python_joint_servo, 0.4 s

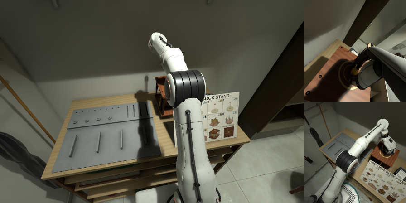R joints 2 36 60 -70 104 63, 727 -159 1080, 0 -1 -100, -6 -100 1, 36, tips 21 38 176, 34 95 178, 9 95 178, -14 57 93, -30 57 83. Torso joints 495. Base. Camera 24 140 1568, 72 -14 -67, -19 -98 0
arm.servo_j([0.036, 0.634, 1.046, -1.221, 1.813, 1.091])
arm.gripper.move(0.036)
arm.move_thumb(0.021, 0.038, 0.176)
arm.move_index(0.034, 0.095, 0.178)
arm.move_middle(0.009, 0.095, 0.178)
arm.move_ring(-0.014, 0.057, 0.093)
arm.move_little(-0.030, 0.057, 0.083)
torso.move(0.495)
base.move(0.000, 0.000, 0.000)

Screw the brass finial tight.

arm.servo_j([0.037, 0.635, 0.989, -1.249, 1.875, 1.026])
arm.move_middle(0.009, 0.095, 0.177)
arm.move_ring(-0.014, 0.057, 0.094)
arm.move_little(-0.030, 0.056, 0.084)
